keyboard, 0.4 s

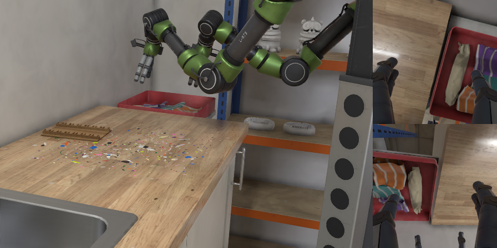R 46 282 1663, -23 97 -1, -8 -3 -100, 126, tips 0 -75 146, 12 74 147, -12 74 146. L -152 281 1682, -24 97 0, 14 4 99, 126, tips 0 75 145, 12 -73 146, -12 -74 146. Base. Camera 1330, 1 27 96, 100 -5 0

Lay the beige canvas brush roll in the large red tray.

R> d15 r15 s35 i4 q7 x1 L> d12 r14 s77 i4 q8 l1 x1
